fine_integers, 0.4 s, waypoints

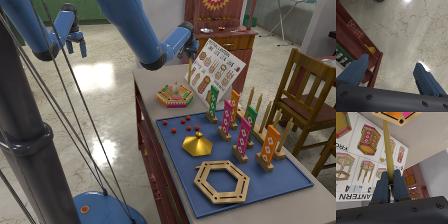R 755 -166 1065, 62 8 -78, -12 99 0, 13. L 482 418 1044, 0 0 -100, 0 100 0, 94. Base. Camera -376 -631 1535, 72 38 -57, 49 -87 3
75521,-16586,106452,-1550,24574,520,1339,48191,41801,104430,1,-31412,-8,9400,0,0,0

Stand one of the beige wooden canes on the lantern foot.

77897,-11012,103726,-2137,24333,745,0,48201,41821,104408,0,-31413,1,9400,23,121,8
